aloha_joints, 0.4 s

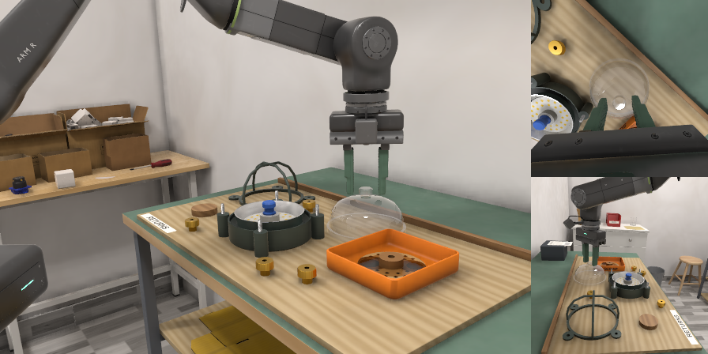R joints -20 58 50 0 72 -64, 708 165 84, 0 0 -100, 99 -11 0, 39. Torso joints 413. Camera 616 -608 298, -9 97 -24, 100 8 -5
[-0.348, 1.004, 0.878, -0.001, 1.256, -1.111, 0.35, 0.413]

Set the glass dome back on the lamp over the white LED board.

[-0.347, 1.006, 0.875, -0.002, 1.259, -1.111, 0.24, 0.413]
